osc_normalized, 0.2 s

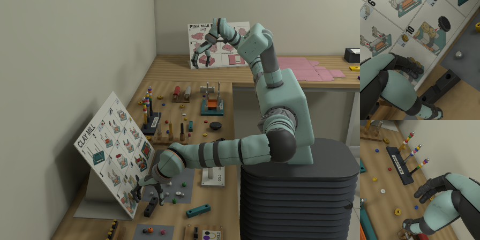R 400 -359 227, -1 0 -100, 91 42 0, 39, tips 12 13 104, 20 65 105, 6 65 105. L 526 464 42, 0 0 -100, -98 20 0, 64, tips 12 -1 105, 20 -77 105, 5 -77 105. Base. Camera 318 1425 783, 10 -90 -43, -99 -10 -2

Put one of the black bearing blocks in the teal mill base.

[0.000, 0.000, 0.000, 0.000, 0.000, 0.000, 0.02, 0.000, 0.000, 0.000, 0.000, 0.000, 0.000, 0.000, 0.000, 0.000, -0.002, -0.013, -0.024, 0.000, 0.000, 0.000, -0.07, 0.000, -0.044, 0.000, 0.000, 0.053, 0.000, 0.000, 0.052, 0.000, 0.000, 0.000, 0.000]
